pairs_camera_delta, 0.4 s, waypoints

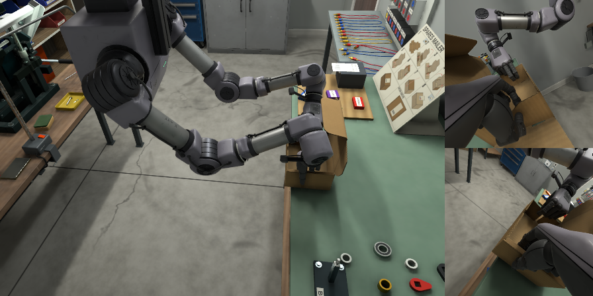R 257 101 1027, 6 82 57, 15 -57 81, 9, tips 14 42 126, 22 66 124, 5 65 124, -12 43 53, -28 40 51. L 296 -31 1174, -11 87 47, 10 -46 88, 0, tips 16 -36 108, 21 -50 109, 5 -45 63, -12 -43 56, -28 -40 50. Base. Camera 1660, -5 -74 -67

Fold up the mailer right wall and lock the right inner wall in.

R: position x=-4 y=-2 z=-2 rotation rx=+1.6 ry=-0.7 rz=+1.5 grip=-9 thumb thumb_x=+6 thumb_y=+37 thumb_z=-18 index index_x=-1 index_y=-8 index_z=-2 middle middle_x=+0 middle_y=-9 middle_z=-4 ring ring_x=+0 ring_y=+0 ring_z=+3 little little_x=+0 little_y=+1 little_z=+0 | L: position x=-3 y=+3 z=+4 rotation rx=-0.1 ry=-0.3 rz=+0.4 thumb thumb_x=+2 thumb_y=-6 thumb_z=-2 index index_x=-1 index_y=+8 index_z=-4 middle middle_x=+0 middle_y=+0 middle_z=+0 ring ring_x=+0 ring_y=+0 ring_z=+0 little little_x=+0 little_y=+0 little_z=+0 | base forward=+0 left=+0 turn_left=+0.0
